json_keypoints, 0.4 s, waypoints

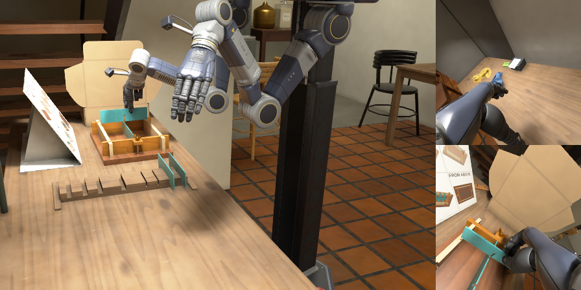R 360 -467 887, -1 -4 -100, -25 -97 4, 0, tips 15 42 124, 24 54 125, 6 54 125, -10 41 58, -21 38 54. L 553 197 1071, 9 -12 -99, -74 -67 2, 96, tips 15 12 123, 21 -106 124, 4 -106 125, -13 -107 122, -28 -104 102. Base. Camera 1083 1003 1328, -58 -74 -34, -79 61 3
{"right": {"points": [361.8, -461.7, 1007.2, 362.5, -457.1, 886.9, 357.6, -476.5, 887.8], "thumb": [14.8, 41.5, 124.3], "index": [24.1, 54.2, 125.3], "middle": [6.0, 54.3, 125.3], "ring": [-9.8, 41.4, 57.7], "little": [-20.8, 38.0, 53.8]}, "left": {"points": [541.9, 212.0, 1189.5, 510.0, 157.8, 1072.0, 595.6, 236.1, 1070.0], "thumb": [15.1, 12.0, 123.1], "index": [21.1, -105.7, 124.2], "middle": [4.0, -106.2, 125.3], "ring": [-12.5, -106.9, 121.6], "little": [-28.1, -104.4, 102.2]}, "base": [0.0, 0.0, 0.000]}

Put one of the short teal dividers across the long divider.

{"right": {"points": [360.2, -459.3, 996.6, 361.6, -456.6, 876.3, 356.7, -476.0, 877.4], "thumb": [16.8, 60.5, 116.6], "index": [22.0, 45.7, 122.1], "middle": [5.4, 45.3, 120.8], "ring": [-9.9, 41.7, 57.1], "little": [-20.2, 37.9, 54.1]}, "left": {"points": [541.5, 212.1, 1189.8, 509.8, 157.8, 1072.2, 595.4, 236.1, 1070.2]}, "base": [-0.1, -0.1, 0.000]}
